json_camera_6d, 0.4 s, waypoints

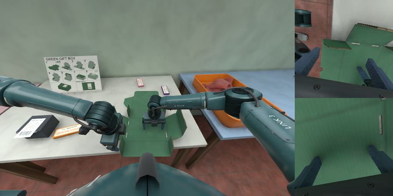R 37 179 597, 0 75 66, 100 0 0, 98. L -127 172 439, 1 60 80, 3 -80 60, 96. Base. Head 0 41. Camera 543, 0 -75 -66
{"right": {"position": [0.037, 0.179, 0.597], "rotation": [-0.006, -0.664, 0.748, 1.000, -0.004, 0.004], "gripper": 0.098}, "left": {"position": [-0.127, 0.172, 0.439], "rotation": [-0.999, -0.023, 0.025, 0.033, -0.799, 0.601], "gripper": 0.096}, "base": [0.000, 0.000, 0.000], "head": [0.001, 0.720]}

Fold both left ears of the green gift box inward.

{"right": {"position": [0.037, 0.190, 0.605], "rotation": [-0.005, -0.661, 0.750, 1.000, -0.004, 0.003], "gripper": 0.098}, "left": {"position": [-0.129, 0.216, 0.474], "rotation": [-1.000, 0.003, -0.005, -0.006, -0.799, 0.602], "gripper": 0.096}, "base": [0.000, 0.000, -0.001], "head": [0.000, 0.720]}
